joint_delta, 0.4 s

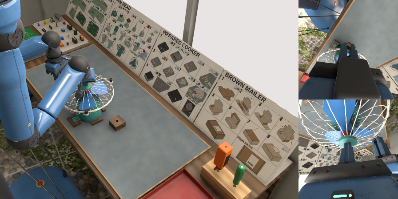R joints -24 -13 123 18 -82 -34, 383 -5 218, 28 46 -84, -86 51 -1, 0. L joints -22 -15 122 0 -108 142, 317 118 171, 0 0 -100, 87 50 -1, 12. Torso joints 811. Base. Camera -65 -974 1131, 46 55 -70, 78 -62 3

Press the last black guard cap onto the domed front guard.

R500505501498483504501 L499503497501501502488 B500500500
